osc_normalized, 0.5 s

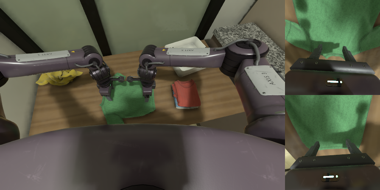R 429 -21 51, 0 1 -100, 100 4 0, 89. L 426 191 53, 0 0 -100, -100 2 0, 68. Base. Head 0 64. Camera 118 2 671, 43 0 -90, 0 -100 0

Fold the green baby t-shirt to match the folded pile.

[0.245, -0.083, 0.094, -0.014, -0.013, -0.015, 0.12, 0.385, -0.051, 0.115, -0.005, -0.006, -0.222, 0.09, 0.000, 0.000, 0.000, 0.000, 0.000]
